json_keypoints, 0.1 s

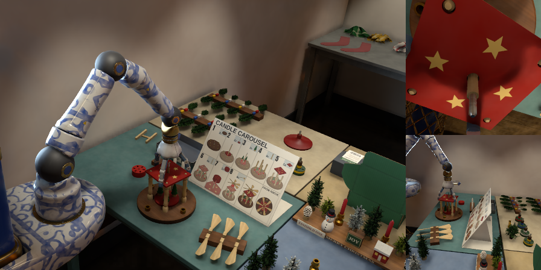R 519 -45 903, 1 0 -100, -12 -99 0, 139, tips 0 -71 148, 71 41 147, -69 40 147. Base. Camera -565 -992 1937, 69 51 -51, 63 -77 9
{"arm": {"points": [518.1, -45.0, 1022.7, 529.2, 33.8, 902.9, 509.6, -123.7, 902.6], "thumb": [0.0, -71.0, 148.2], "index": [70.8, 40.6, 146.6], "middle": [-68.7, 39.7, 147.3]}, "base": [0.0, 0.0, 0.000]}

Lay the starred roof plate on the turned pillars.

{"arm": {"points": [518.1, -45.0, 1019.2, 528.5, 26.3, 899.3, 510.7, -116.0, 899.0], "thumb": [0.0, -65.9, 149.2], "index": [52.7, 36.2, 151.6], "middle": [-48.8, 34.3, 152.3]}, "base": [0.1, 0.1, 0.000]}
